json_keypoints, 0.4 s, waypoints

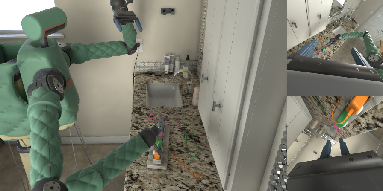R 579 -273 201, 33 79 -52, -70 -17 -69, 27. L 509 13 688, 23 -84 -49, -92 -36 17, 110. Base. Camera 372 -1354 1074, 12 86 -50, 99 -15 -2
{"right": {"points": [540.4, -368.4, 263.5, 595.8, -269.6, 217.6, 563.0, -277.4, 185.1]}, "left": {"points": [480.5, 114.4, 746.1, 448.9, -9.7, 698.7, 568.4, 36.5, 676.5]}, "base": [0.0, 0.0, 0.000]}

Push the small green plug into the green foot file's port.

{"right": {"points": [567.5, -314.5, 268.7, 624.3, -212.6, 226.7, 598.4, -238.3, 175.8]}, "left": {"points": [480.5, 114.4, 746.1, 448.9, -9.6, 698.7, 568.3, 36.6, 676.4]}}
